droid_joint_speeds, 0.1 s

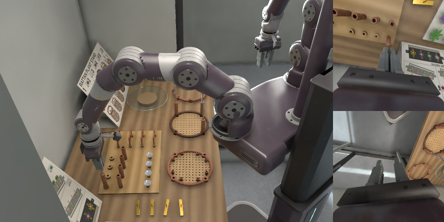R joints 21 -2 28 128 1 25 -1, 290 -273 309, 0 0 -100, 34 94 0, 30. L joints 46 52 24 71 0 33 5, 382 525 147, 0 0 -100, -78 62 0, 7. Torso joints 813. Base. Camera -391 744 1010, 63 -44 -63, -61 -79 -5

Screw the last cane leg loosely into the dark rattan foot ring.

[0.00, 0.00, 0.00, 0.00, 0.00, 0.00, -0.01, 0.68, 0.00, -0.11, -0.01, 0.06, 0.00, 0.06, 0.00, 1.00, 0.001, 0.000, 0.000, 0.00]
